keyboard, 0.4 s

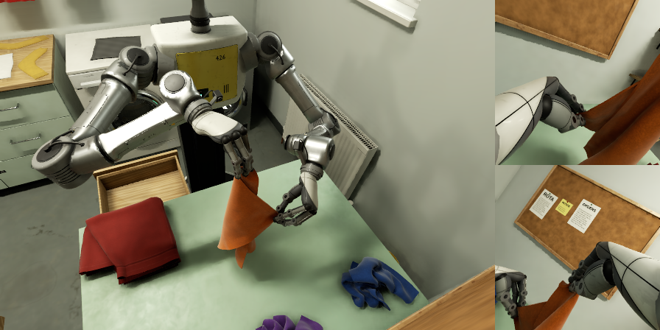R 17 456 390, 42 79 -45, 54 -61 -58, 0, tips 16 39 135, 25 51 135, 8 53 136, -11 52 132. L 116 649 380, -74 57 -35, -37 8 93, 0, tips 17 -41 135, 27 -55 136, 7 -53 136, -11 -51 132. Base. Camera 1748, 3 75 66, 100 -5 0

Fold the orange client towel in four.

L> d43 r28 w26 k3 e1 l9
